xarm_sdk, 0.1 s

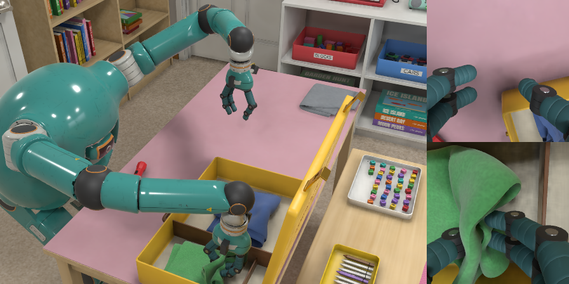R 665 -246 51, -10 0 -99, 99 -6 -10, 3, tips 0 -25 144, 12 -4 143, -12 -4 144. L 503 229 179, -1 -1 -100, 94 -34 -1, 39, tips 0 28 146, 12 -28 147, -12 -27 146. Base. Camera 972 -975 978, -34 74 -58, 91 41 -1
right.set_servo_cartesian([665.4, -245.8, 51.3, -174.2, 0.1, 86.8])
right.set_gripper_position(21)
right.move_thumb(0.0, -24.6, 143.8)
right.move_index(11.5, -4.3, 143.3)
right.move_middle(-11.5, -4.4, 144.1)
left.set_servo_cartesian([502.6, 229.2, 179.3, -179.7, 0.4, 70.1])
left.set_gripper_position(260)
left.move_thumb(0.0, 28.2, 145.7)
left.move_index(11.5, -27.6, 146.7)
left.move_middle(-11.5, -27.4, 146.3)
base.move(0.0, 0.0, 0.0)

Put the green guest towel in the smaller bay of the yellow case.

right.set_servo_cartesian([664.9, -246.2, 50.3, -174.5, 0.2, 86.8])
right.set_gripper_position(0)
right.move_thumb(0.0, 6.2, 129.7)
right.move_index(11.5, -22.5, 131.4)
right.move_middle(-11.5, -26.0, 129.9)
left.set_servo_cartesian([502.5, 229.5, 179.1, -179.7, 0.4, 70.1])
left.set_gripper_position(258)
left.move_thumb(0.0, 28.7, 145.6)
left.move_index(11.5, -27.3, 146.6)
left.move_middle(-11.5, -27.9, 146.5)
base.move(0.0, 0.1, 0.0)
